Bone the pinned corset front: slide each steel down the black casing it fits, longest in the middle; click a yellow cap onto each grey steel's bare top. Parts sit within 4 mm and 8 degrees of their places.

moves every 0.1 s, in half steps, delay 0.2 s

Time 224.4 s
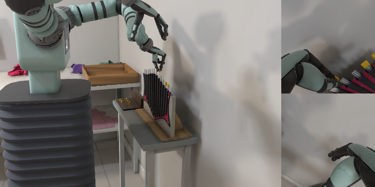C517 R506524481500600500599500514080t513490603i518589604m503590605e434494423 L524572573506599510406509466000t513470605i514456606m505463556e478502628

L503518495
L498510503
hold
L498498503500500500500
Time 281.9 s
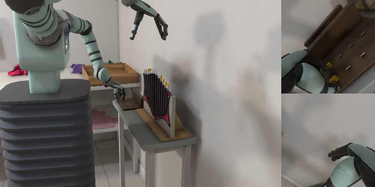C517 R506524481500600500599500515080t513490603i518589604m503590605e434493423 L468641682508600503406509466010t512477605i513445605m505463562e417532685

Lt500495500i500506500
Lt500495500i501506500
Lt500495500i501506500
Lt500495500i501506500
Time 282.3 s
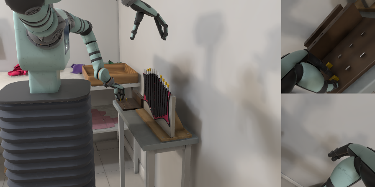C517 R506524481500600500599500515080t513490603i518589604m503590605e434493423 L468641682508600503406509466000t513470605i513452606m505463562e417532685

Lt500497499i500503499
Lt501494497i501506497m500500498
Li501505497m500500497
L500496500
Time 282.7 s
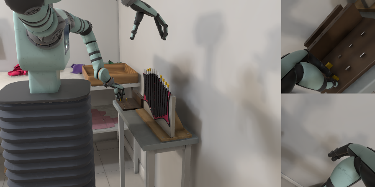C517 R506524481500600500599500515080t513490603i518589604m503590605e434493423 L468641682508600503406509466000t513470605i514456606m505463562e417532685

L498484499i500503498m500500497
L498466499
L500440500
L498416499t500495499i501505498m500500498
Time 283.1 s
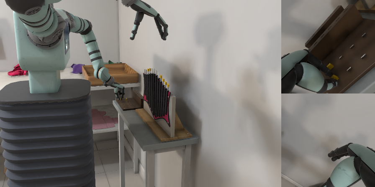C517 R506524482500600500599500515080t513490603i518589604m503590605e434493423 L468638682508600503406509466000t513468604i514454605m505463558e416529685

L498400499
L498392499
L501390496
L505390493
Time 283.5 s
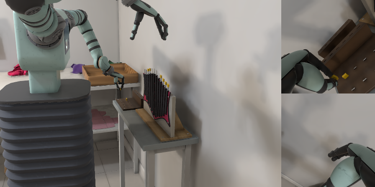C517 R506524481500600500599500515080t513490603i518589604m503590605e434493423 L468618682508600504406509466000t513468604i514454605m505463556e408513686

L510392485
L517394475498500499500
L528402463497500498500
L539412451
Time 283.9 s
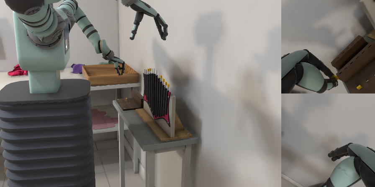C517 R506524481500600500599500515080t513490603i518589604m503590605e434493423 L470594678508600503407509466000t513468604i514454605m505463556e396499683

L545428439496502499500
L552444429
L559460422496500499500
L561472418494500498500
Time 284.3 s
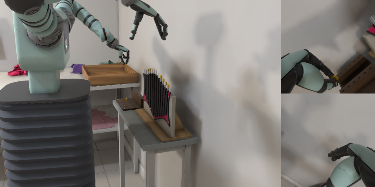C517 R506524481500600500599500515080t513490603i518589604m503590605e434493423 L479580667509600501406509466000t513468604i514454605m505463556e394497682

L562484417e593518503
L564492415497500498500
L564494415495500497500
L560498417
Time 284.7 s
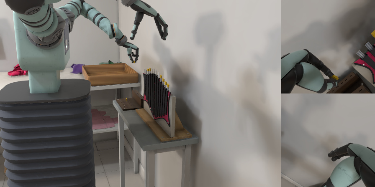C517 R506524482500600500599500515080t513490603i518589604m503590605e434493423 L494575647510599498406509466000t513468604i514454605m505463556e416502684

L549500429497500498500
L538502446497500498500
L520508470
L505512489
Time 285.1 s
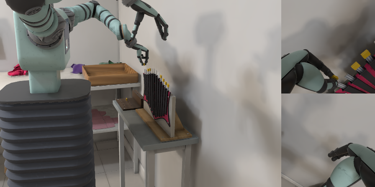C517 R506524481500600500599500515080t513490603i518589604m503590605e434493423 L505576633511599495407508465000t513468604i514454605m505463556e432506681

L498508499
hold
hold
hold
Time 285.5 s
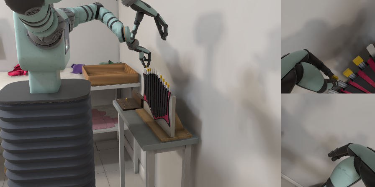C517 R506524481500600500599500515080t513490603i518589604m503590605e434493423 L507578630511599495407509465000t513468604i514454605m505463556e437508679

L498504499e503496499
L498512499
L498512499
L497510501
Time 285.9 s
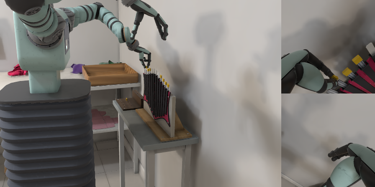C517 R506524481500600500599500515080t513490603i518589604m503590605e434494423 L507579630511599495407509466000t513468604i514454605m505463556e438508678

L497506501
hold
hold
hold
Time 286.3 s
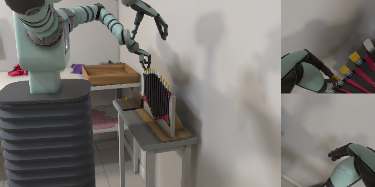C517 R506524481500600500599500515080t513490603i518589604m503590605e434494423 L507581630511599495407509465000t513468604i514454605m505463556e439510678

hold
L497500501t502491497i501507498
L497504501t503481492i503517492
L498506499t505471485i506527484m500500499
L498504499t505469482i507531480m500499498
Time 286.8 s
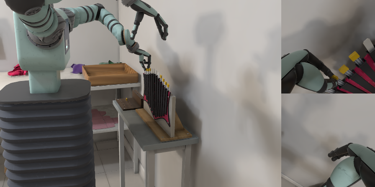C517 R506524481500600500599500515080t513490603i518589604m503590605e434494423 L507582630511599495407509465000t513467604i514454605m505463556e439510678

L498506499i506530481m500500498
L498510499m500500498
L499512502m500500498
L499514502
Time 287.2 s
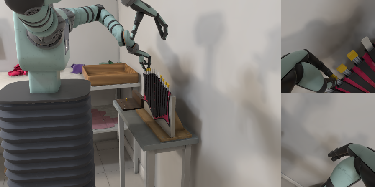C517 R506524481500600500599500515080t513490603i518589604m503590605e434493423 L507583629512599495407509466000t512466603i514455605m505463554e439511678

L499514502499500502500
L502510501
L501502503
L499494502
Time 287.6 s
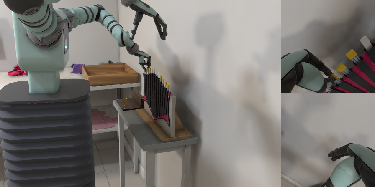C517 R505524481500600500599500515080t513490603i518589604m503590605e434493423 L507583629512599495407509466000t512465603i514454605m505463553e439511678

L499494502
hold
hold
hold
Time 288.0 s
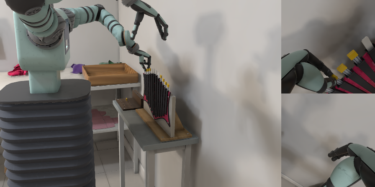C517 R506524481500600500599500515080t513490603i518589604m503590605e434494423 L507583630511599494407508465000t512466603i514455605m505463553e439511678

L499490502t505477488i505525486
L499486502t504483493i504519491
L499480502t503487495i502515493
L498476503t502489496i502512495
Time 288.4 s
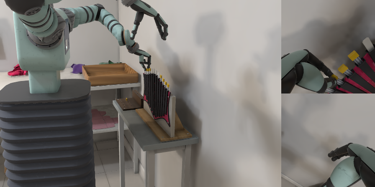C517 R506524481500600500599500515080t513490603i518589604m503590605e434494423 L507581630511599495407508466000t513466604i514455605m505463553e438510678

L496476502t502490497i500510496
L498476499t501491497
L500486500t502492497i499507497
L499494502t503493498i501506498
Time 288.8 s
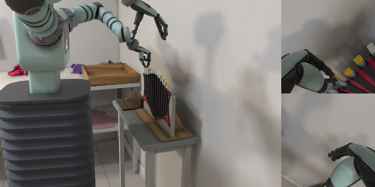C517 R506524481500600500599500515080t513490603i518589604m503590605e434494423 L507577630511599495407509465000t513468604i515455605m505463553e437508679

Li501506498
Lt502494498i501506498m500500501
Li500506498
Li500505498
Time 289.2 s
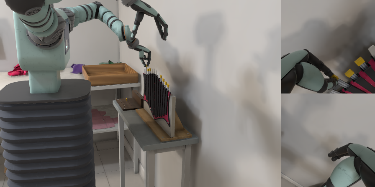C517 R506524481500600500599500515080t513490603i518589604m503590605e434494423 L507577630511599495406508466000t514468604i514454605m505463553e437507679

L498500499t502495498m500500501
L498508499
L500516500m500500501
L501522498t501495499
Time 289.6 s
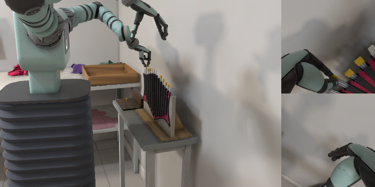C517 R506524481500600500599500515080t513490603i518589604m503590605e434494423 L507577630511599495407508466000t514468604i514454605m505463554e437508679

L501522498m500500501
L500518500
L500510500t501497499i500502499
L498504499t500500499i500499500
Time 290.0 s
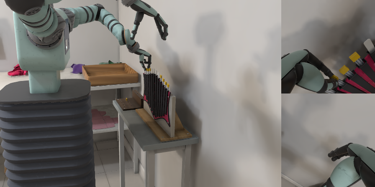C517 R506524481500600500599500515080t513490603i518589604m503590605e434494423 L508582630511599495406508466000t513469605i514455605m506463555e439511678

Lt501501499m500500499
Lt501502500i500498500
Lt501502500i500498500
Lt500503500i499497500
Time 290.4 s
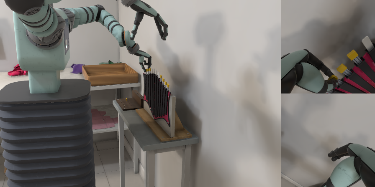C517 R506524481500600500599500515080t513490603i518589604m503590605e434493423 L508583630511599495407508466000t513471604i514454605m506463555e439511678

L497496501t500507500i499493500m500500502
Lt499505500i499493500
Lm500502504
Lm500501504
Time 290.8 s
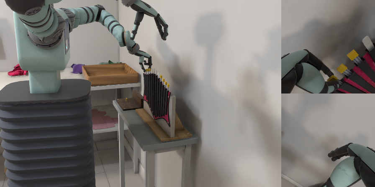C517 R506524481500600500599500515080t513490603i518589604m503590605e434494423 L508583630511599495407508466008t513476604i513448605m506463556e439511678

L499490502m500500502
L499478502m500500502
L495470504m500500502e493476500
L493466507m500500503
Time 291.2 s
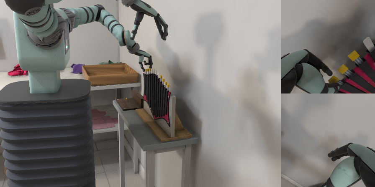C517 R506524481500600500599500515080t513490603i518589604m503590605e434494423 L508581630511599494407508465010t513477604i513445605m506464559e438510678

L486472520
L476482542502500501500
L463492564504500501500
L453496582504500501500
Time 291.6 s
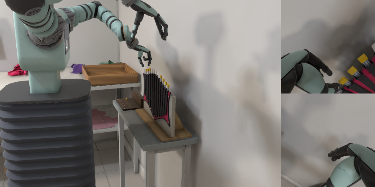C517 R506524481500600500599500515080t513490603i518589604m503590605e434494423 L506576633511599495406509466010t513477604i513445605m506464562e435506679

L449500591503500502500
L448502593503500502500
L447508590504500501500
L450518587504500501500
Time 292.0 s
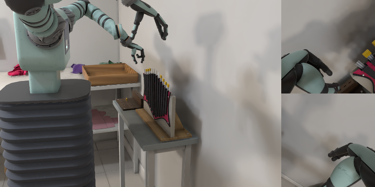C517 R506524481500600500599500515080t513490603i518589604m503590605e434494423 L495576654510599498406509466010t513477604i513445605m506464562e412502684

L451532585505500503500
L454546580
L461562568504500501500
L467576558
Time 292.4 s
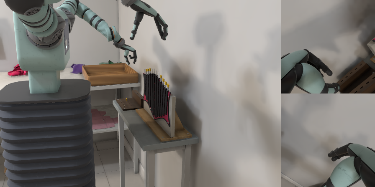C517 R506524481500600500599500515080t513490603i518589604m503590605e434494423 L484584673509600501406508466010t513477604i513445605m506464562e400500684

L475588543
L482596529502498501500
L487600518e548556509
L494600508
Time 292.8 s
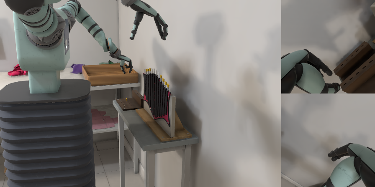C517 R506524481500600500599500515080t513490603i518589604m503590605e434494423 L479601683508600502406509467010t513477604i513445605m506464562e403504685

L499596502
L498592499
L499574497
L499548497
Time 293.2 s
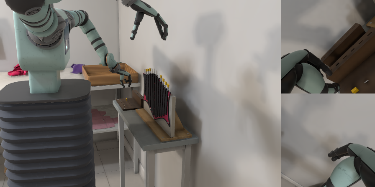C517 R506524481500600500599500515080t513490603i518589604m503590605e434494423 L478626685508600502406508466010t513477604i513445605m506464562e413522686

L498524499
hold
hold
hold
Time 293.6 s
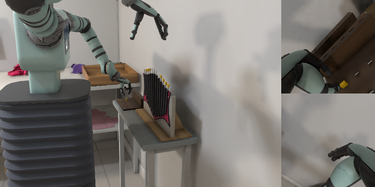C517 R506524482500600500599500515080t513490603i518589604m503590605e434494423 L478633685508600503406508466010t513477604i513445605m506464562e415529686

hold
L498506499
L498516499
L500522500e511520495
L498526499501502498500e513522495
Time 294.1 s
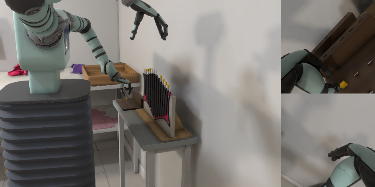C517 R506524481500600500599500515080t513490603i518589604m503590605e434494423 L478635685508600503406509466010t513477604i513445605m506464562e415531685

L498524499e506524495
L498518499
L498506499
hold
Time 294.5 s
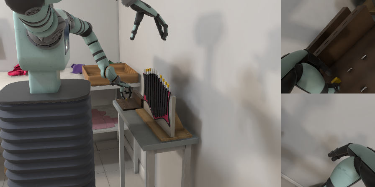C517 R506524481500600500599500515080t513490603i518589604m503590605e434493423 L478640685509600503406509467010t513477604i513445605m506464562e417535684

hold
Lt500498500i500501500
Lt500496500i500503500
hold
Lt500497500i500504500
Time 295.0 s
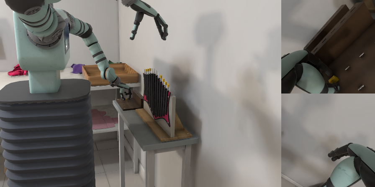C517 R506524481500600500599500515080t513490603i518589604m503590605e434493423 L478641684509600503406509467008t513475604i513446605m506464562e417536684

Lt500497500i500504500
Lt500497500
Lt500497500i501504500
Lt500497500i501504500
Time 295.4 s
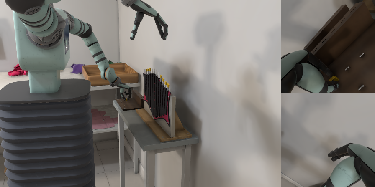C517 R506524481500600500599500515080t513490603i518589604m503590605e434493423 L478641684509600503406509467002t513472604i513450605m506464562e417536684

Lt500497500
Lt500497500i500504500
Lt500502500i500504500
Lt500498499i500502499
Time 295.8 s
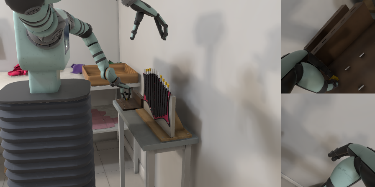C517 R506524481500600500599500515080t513490603i518589604m503590605e434493423 L478641684509600503406509467000t513470604i514453605m506464562e417536684

Lt501495498i501504498m500500498
Lt501493498m500500497
L500496500
L500486500i500504499m500500497
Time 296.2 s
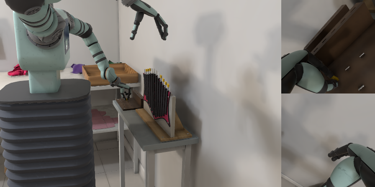C517 R506524481500600500599500515080t513490603i518589604m503590605e434493423 L478641684509600503406509467000t513469604i514455605m506464560e417536684

L498470499t500495499m500500497
L498446499
L498424499
L498410499
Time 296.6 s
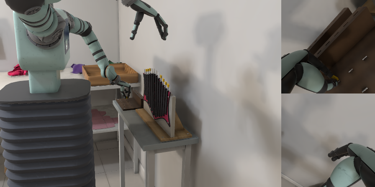C517 R506524482500600500599500515080t513490603i518589604m503590605e434493423 L478635685509600503406509467000t513469604i514454605m506463557e416530685

L498402499
L499398497
L501398496
L505398489
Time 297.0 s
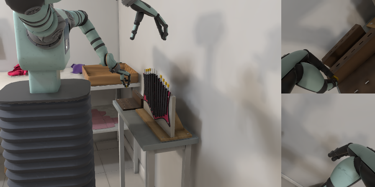C517 R506524481500600500599500515080t513490603i518589604m503590605e434493423 L478617684509600503406509467000t513469604i514454605m506463557e411518686

L509400480497500501500
L516404470
L523410460496500499500
L529424447
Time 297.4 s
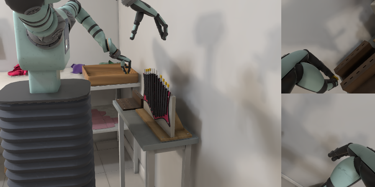C517 R506524481500600500599500515080t513490603i518589604m503590605e434493423 L480593680509600503406509466000t513469604i514454605m506463557e401502684

L535434435496500499500
L541450426494500498500
L545464421494500498500
L547474418494502498500e560506500
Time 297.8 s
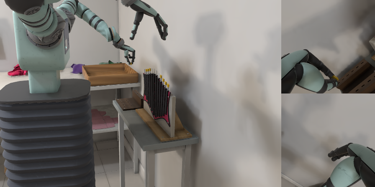C517 R506524481500600500599500515080t513490603i518589604m503590605e434493423 L487580669509600500406509466000t513469604i514454605m506463557e401500684

L548484416494502498500
L548490416495500497500
L543496420495500497500
L534500433494500498500
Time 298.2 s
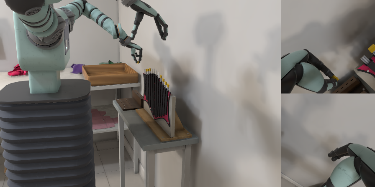C517 R506524481500600500599500515080t513490603i518589604m503590605e434494423 L499576648511599495406509466000t513469604i514454605m506463557e418502684

L524504451
L512508472
L502512489
L499506497
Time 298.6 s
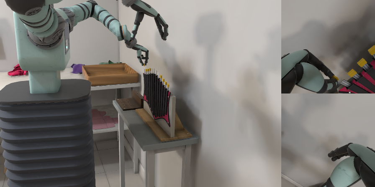C517 R506524481500600500599500515080t513490603i518589604m503590605e434494423 L505577637511599493406508466000t513469604i514454605m506463557e430506681

hold
Li501505498m500499499
L497498501
L497500501
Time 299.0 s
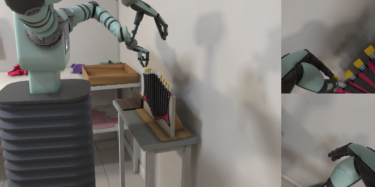C517 R506524481500600500599500515080t513490603i518589604m503590605e434494423 L505578637511599493406508466000t513469604i514454605m506463556e431506681

L497504501
L500510500
L500512500
L498510499
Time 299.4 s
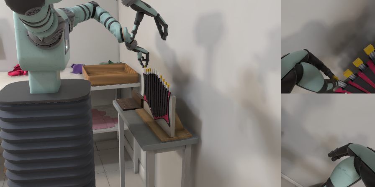C517 R506524481500600500599500515080t513490603i518589604m503590605e434494423 L505580637511599492406508466000t513469604i514454605m506462556e431507681

L497506501
L497500501
hold
hold
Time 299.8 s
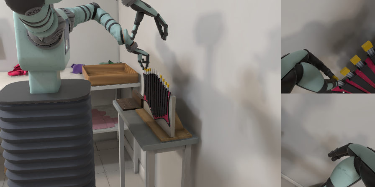C517 R506524481500600500599500515080t513490603i518589604m503590605e434494423 L505582637511599492406508466000t513469604i514454605m506462556e432508681

L498500499t501488496i502512495
L498502499t502477490i504523488
L498504499t504469483i506530481m500500499
L498504499i507530481m500500498
L498506499t506469483i506529481
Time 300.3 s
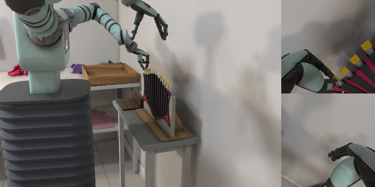C517 R506524481500600500599500515080t513490603i518589604m503590605e434494423 L505583636512599493406508466000t512468604i514456605m506462556e432509681

L498508499m500500498
L500512500
L500514500
hold
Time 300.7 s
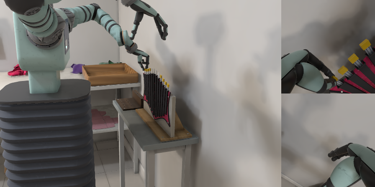C517 R506524481500600500599500515080t513490603i518589604m503590605e434494423 L505583636512599493407509466000t511467604i514456605m506462553e433510681

L499508502
L499500502e500494500
L498494503e497490501
L499494502e501494498
